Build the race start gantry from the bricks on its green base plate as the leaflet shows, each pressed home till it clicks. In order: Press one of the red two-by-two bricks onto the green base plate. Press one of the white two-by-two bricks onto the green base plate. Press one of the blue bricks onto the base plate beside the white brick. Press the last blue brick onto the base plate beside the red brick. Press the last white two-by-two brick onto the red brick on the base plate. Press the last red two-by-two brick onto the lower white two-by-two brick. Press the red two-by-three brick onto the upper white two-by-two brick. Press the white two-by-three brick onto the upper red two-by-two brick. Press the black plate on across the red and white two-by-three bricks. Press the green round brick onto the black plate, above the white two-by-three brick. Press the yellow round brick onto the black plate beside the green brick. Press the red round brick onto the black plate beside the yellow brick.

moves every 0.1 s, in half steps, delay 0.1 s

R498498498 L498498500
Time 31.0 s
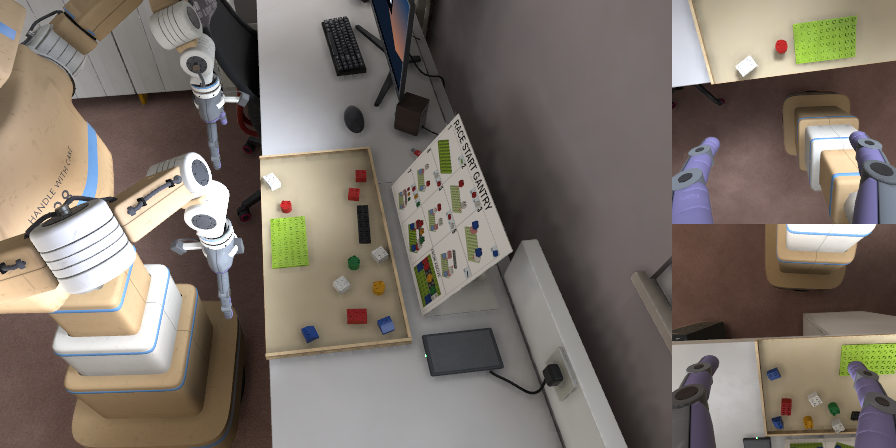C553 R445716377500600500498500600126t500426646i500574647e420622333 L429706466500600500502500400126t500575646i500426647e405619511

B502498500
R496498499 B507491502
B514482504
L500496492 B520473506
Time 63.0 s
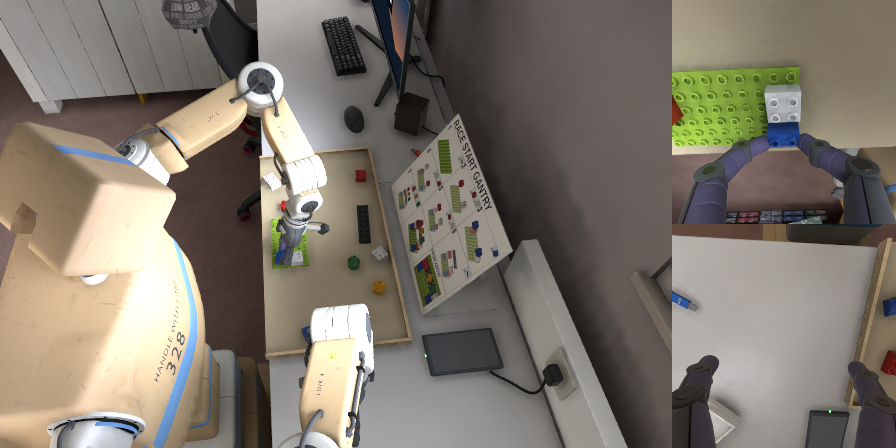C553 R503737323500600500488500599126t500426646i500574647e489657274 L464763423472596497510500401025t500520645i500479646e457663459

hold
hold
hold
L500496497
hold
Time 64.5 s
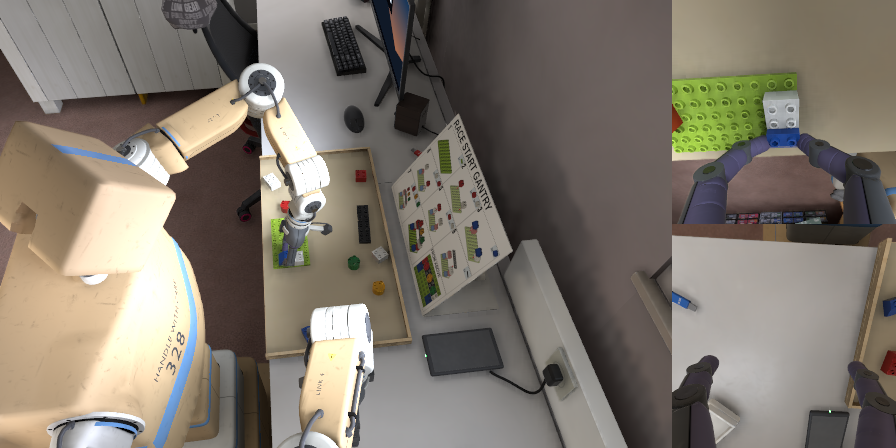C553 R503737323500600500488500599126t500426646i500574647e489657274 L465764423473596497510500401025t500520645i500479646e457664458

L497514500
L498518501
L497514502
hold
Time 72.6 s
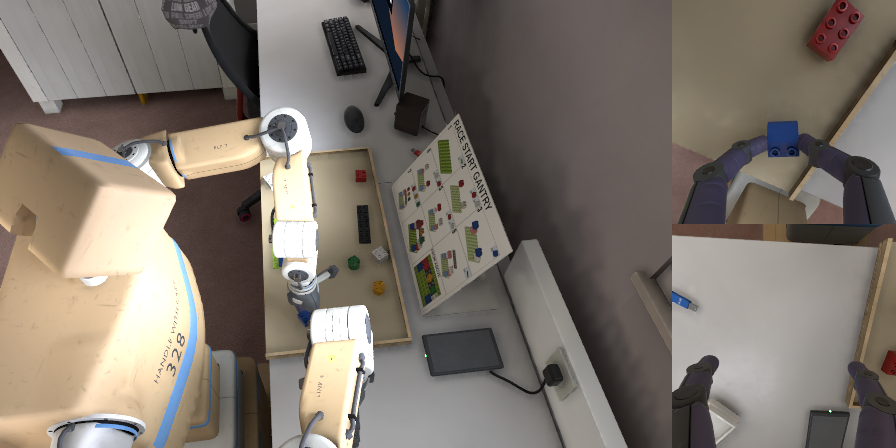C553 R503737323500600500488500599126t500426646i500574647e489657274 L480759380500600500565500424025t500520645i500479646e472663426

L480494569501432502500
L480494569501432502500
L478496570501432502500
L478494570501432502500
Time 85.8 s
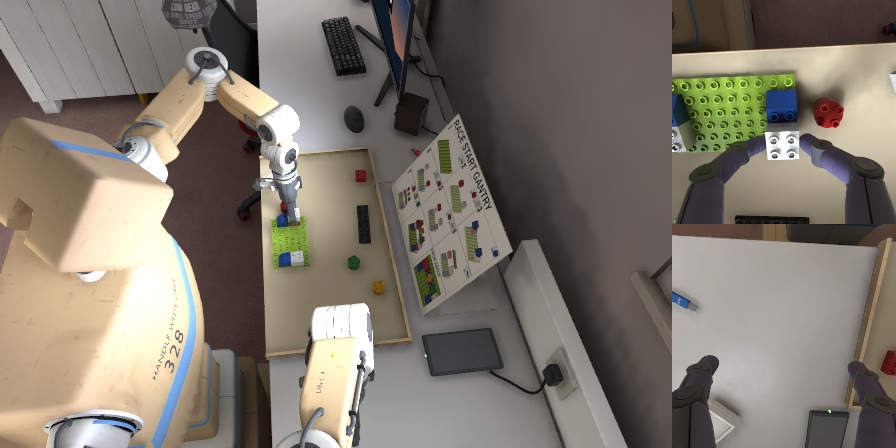C553 R503737324500600500488500599126t500426646i500574647e489656274 L469762456506600501490500599031t500524645i500476646e424670482

L499462498500500497500i500495501
L505446504501502494500
L531454527501504492500
L561474552501504489500
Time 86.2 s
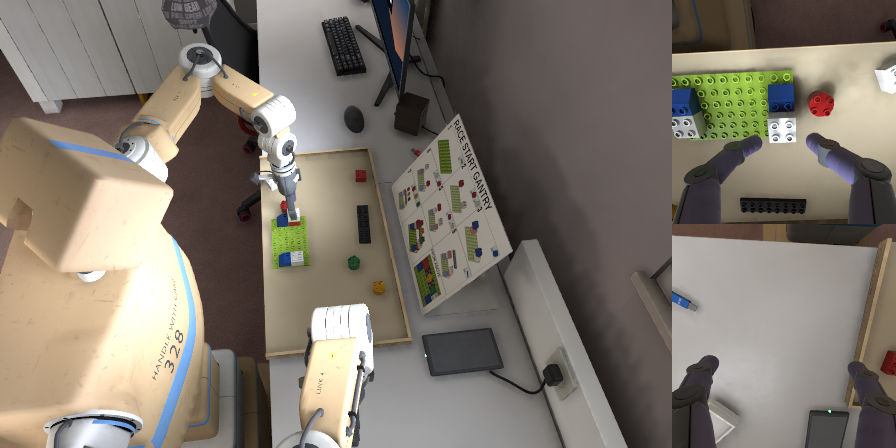C553 R503737323500600500488500599126t500426646i500574647e490656274 L470754457510600501491500600044t500530646i500470647e422668483

L577492567501504489500
L582502573503504488500
L582508573502504486500e533498487
L581508571502504486500
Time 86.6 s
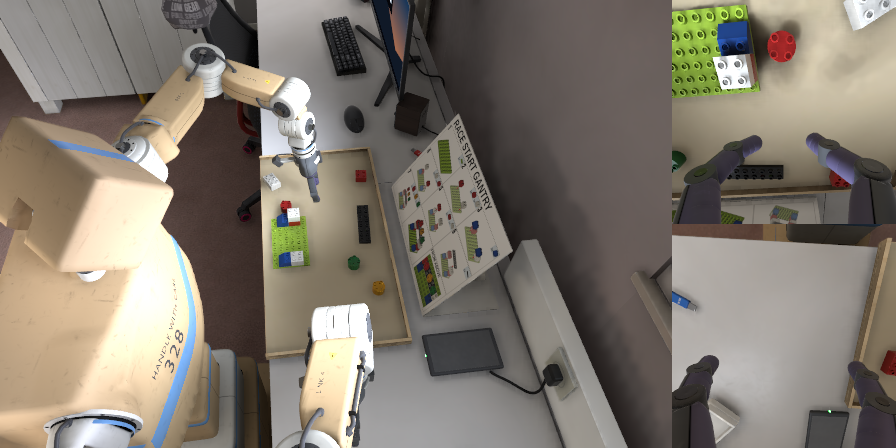C553 R503737323500600500488500599126t500426646i500574647e489656274 L486754471517599501493501600044t500531646i500470647e424668482

L581506571503504485500
L584508572503504485500
L582512573502506486500
L577516567503506488500
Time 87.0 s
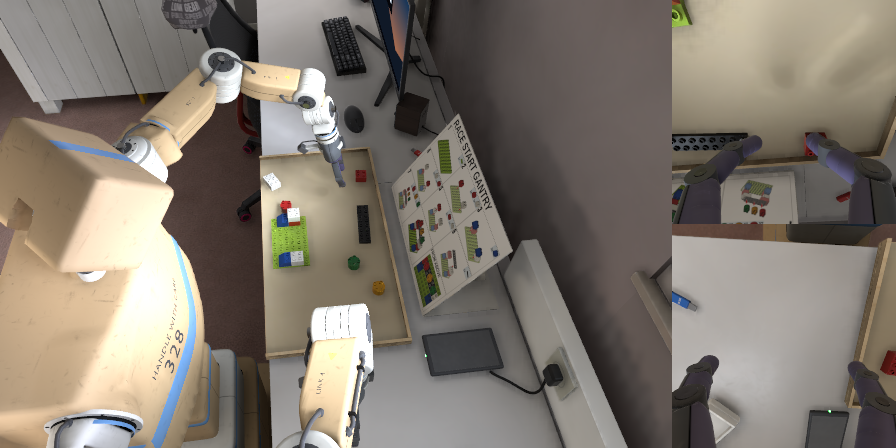C553 R503737323500600500488500599126t500426646i500574647e489656274 L504756486526597500497501600044t500531646i500470647e433669478

L559524553505504486500
L539528533505504486500
L515518516
hold
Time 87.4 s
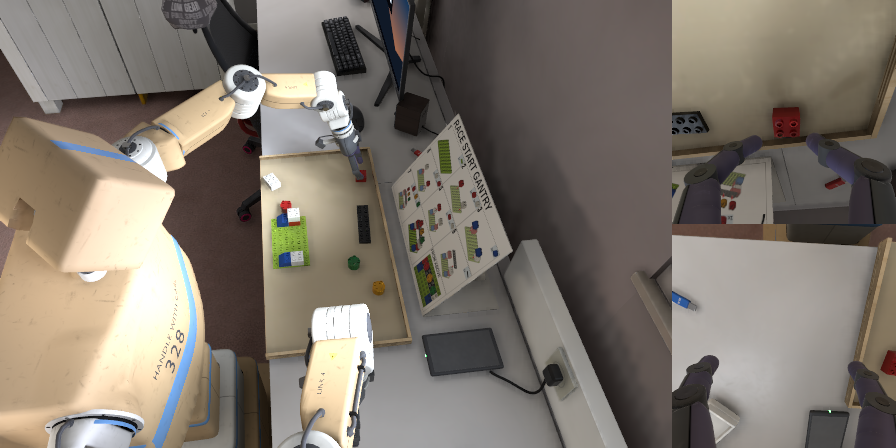C553 R503737323500600500488500599126t500426646i500574647e489656274 L515761496533594500500500600044t500531646i500470647e444674471

hold
L498496497
L498500497t500499500i500502500
L498512497499500498500i500501500
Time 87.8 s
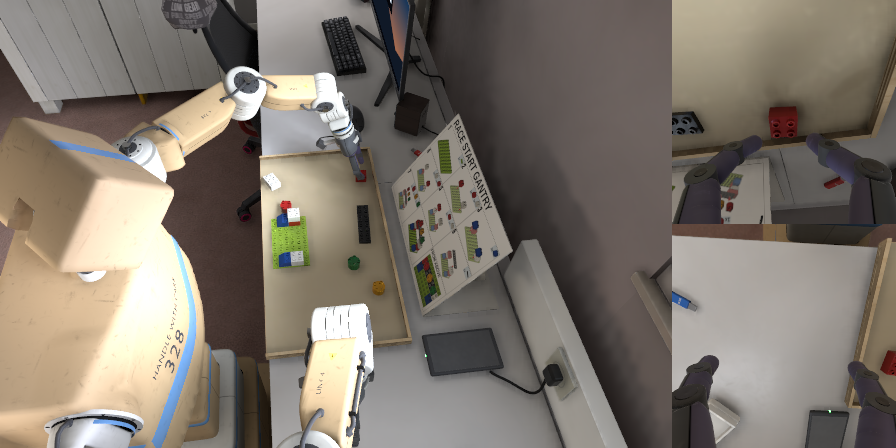C553 R503737323500600500488500599126t500426646i500574647e489656274 L515762496534594500500500600044t500531646i500470647e445675471

L496524498t500494500i500506500
L496526498t500497499i500504499
L498518497t500488497i500518495
L496508495t500495500i500505500
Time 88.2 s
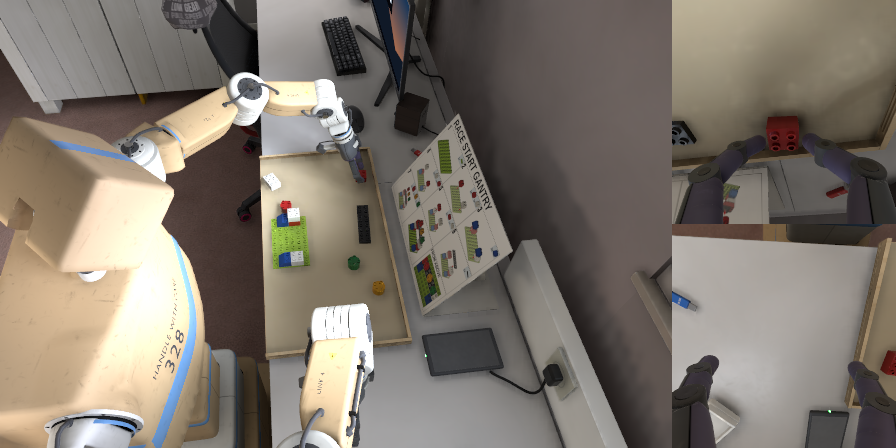C553 R503737323500600500488500599126t500426646i500574647e489656274 L515767496534594500500500600035t500526646i500475646e446679470

Lt500497501i500503501
Lt500493498i500511497
L496496498t500482493i500528488
L496490498t500474487i500539478
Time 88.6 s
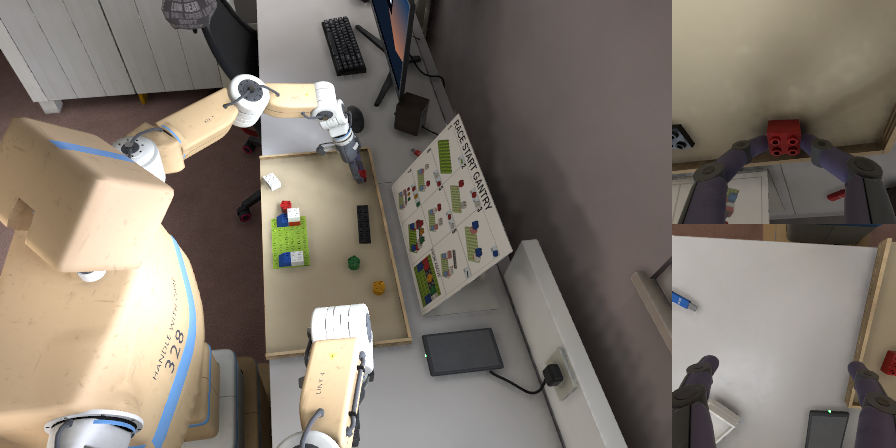C553 R503737323500600500488500599126t500426646i500574647e489656274 L515768496534594500500500600027t500523646i500479646e446679470

L496480495500502500500i500537479
L491470485500514500500t500473488i500539479
L479462470500530500500
L466466450500538500500
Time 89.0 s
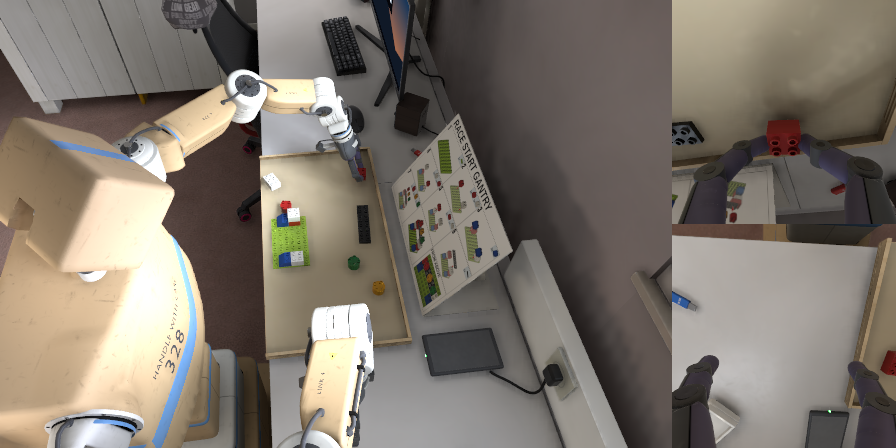C553 R503737323500600500488500599126t500426646i500574647e489656274 L515765495534594498504500600025t500521645i500480646e445677471

L456474430500540500500
L451482421500542500500
L450486420498542501500e464484518
L450490420498542501500e470486513
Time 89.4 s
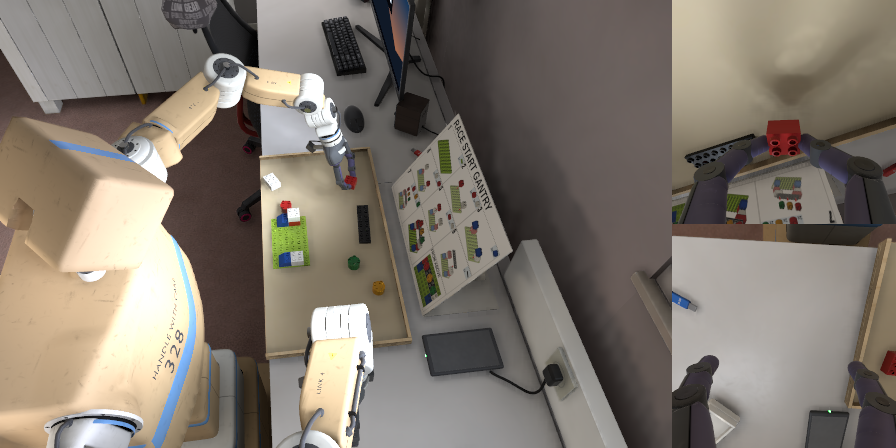C553 R503737323500600500488500599126t500426646i500574647e489656274 L507760483533594490532499595025t500521645i500480646e434672478

L453490420498542501500e477490510
L453488420498540501500e482492509
L453488420498540501500
L453488420498540501500
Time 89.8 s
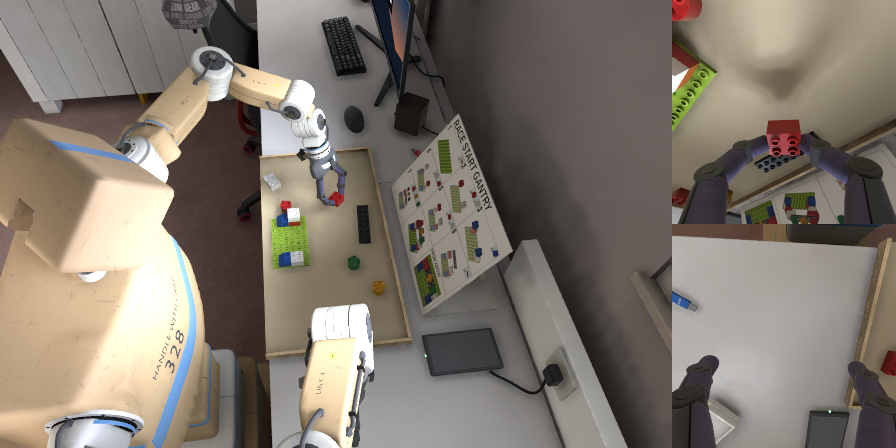C553 R503737323500600500488500599126t500426646i500574647e489656274 L496758464527594480561499579025t500521645i500480646e427669481

L451490421498542501500
L452488418500542500500
L452486418500542500500
L453486420498540501500
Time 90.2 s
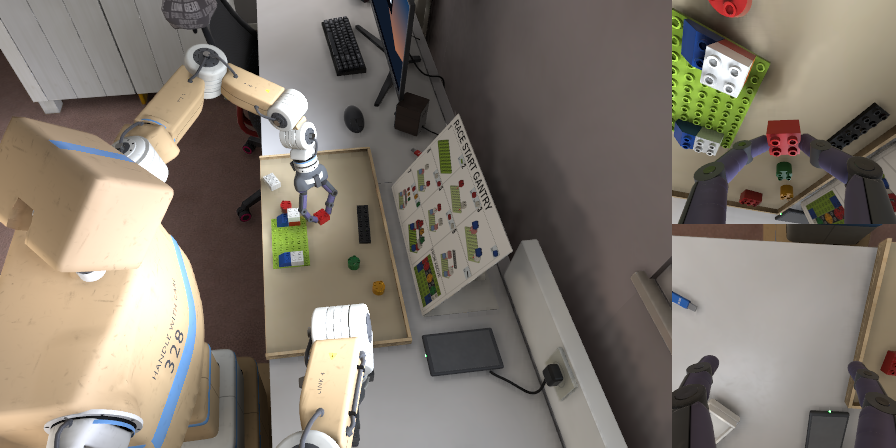C553 R503737323500600500488500599126t500426646i500574647e489656274 L487756448520594473581499558025t500521645i500480646e424669482

L453488420498542501500
L453492420498542501500
L454496424498540501500e527492489
L462506438498540501500
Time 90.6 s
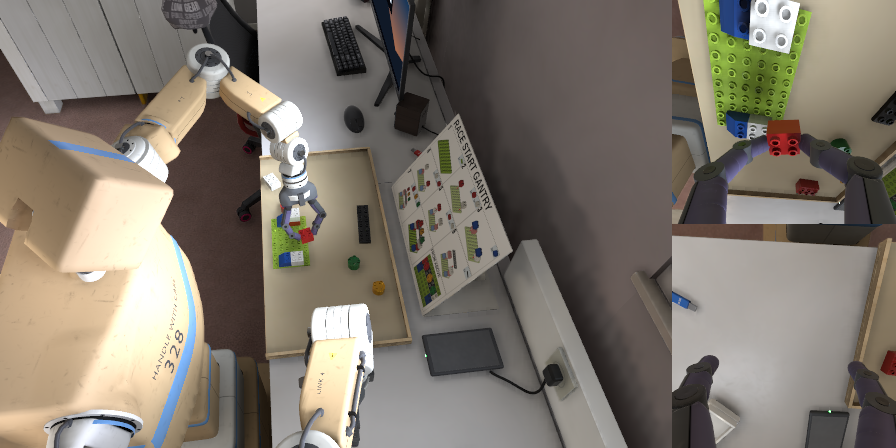C553 R503737323500600500488500599126t500426646i500574647e489656274 L477755432511594468595500532025t500521645i500480646e426668481

L476514456500538500500
L487516477500524500500
L495512494
hold
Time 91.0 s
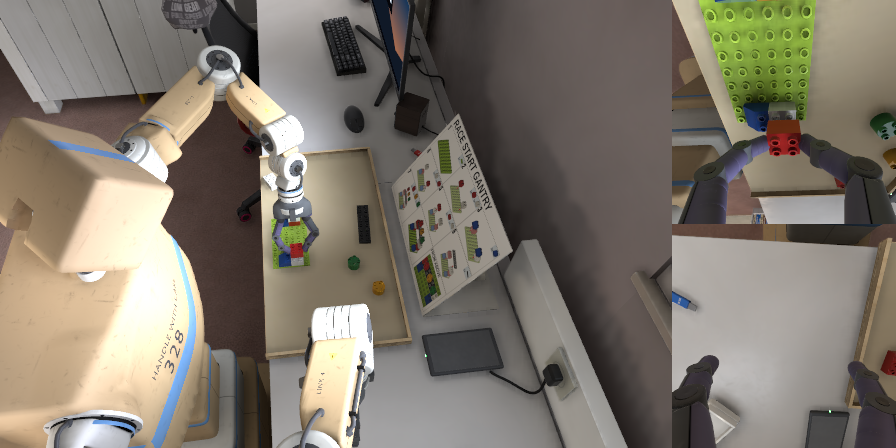C553 R503737323500600500488500599126t500426646i500574647e490656274 L472758424504594466599500510025t500521645i500480646e432668479

hold
hold
L499502496
L498508494
L499512496
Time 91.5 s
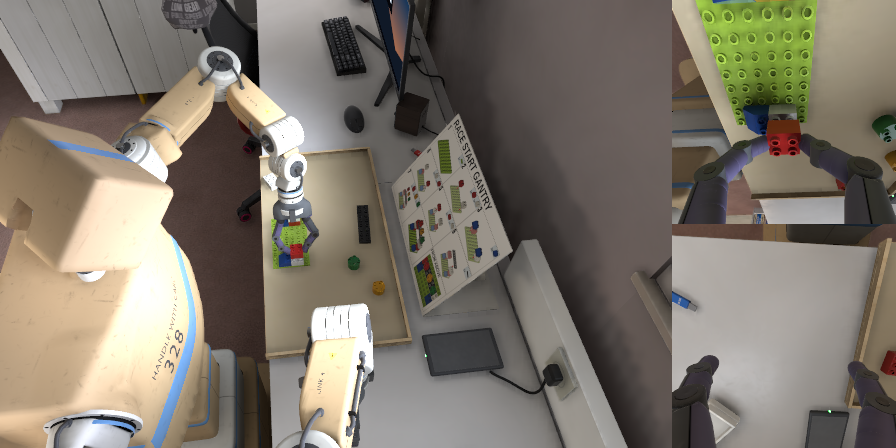C553 R503737323500600500488500599126t500426646i500574647e489656274 L472759424504594466599500511025t500521645i500480646e432668479

L498512497
L497514500
L496520501
L496520501
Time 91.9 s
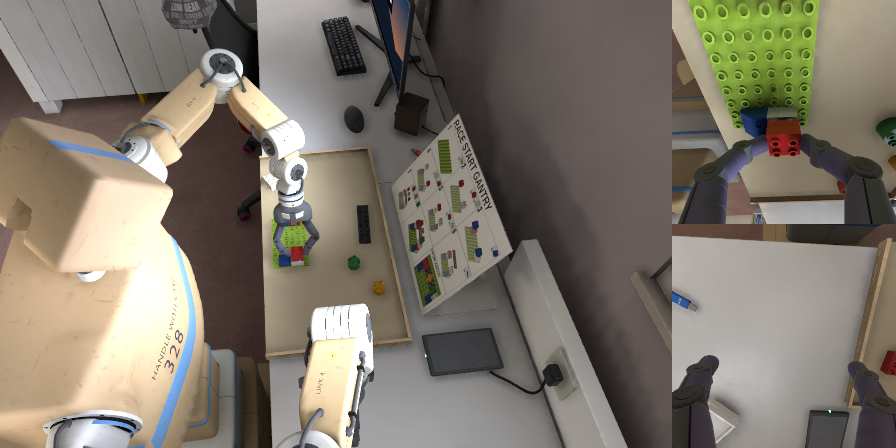C553 R503737323500600500488500599126t500426646i500574647e489656274 L473761424504594466599500511024t500521645i500480645e433669479

hold
hold
hold
L496500501
L496490498
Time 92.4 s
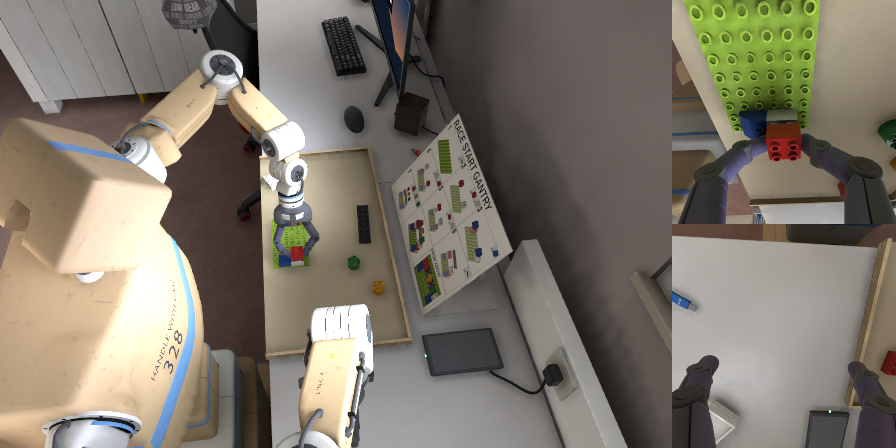C553 R503737323500600500488500599126t500426646i500574647e490656274 L473762424504594466599499510024t500521645i500480645e433670478

L498484497
L498478497
hold
L498492497
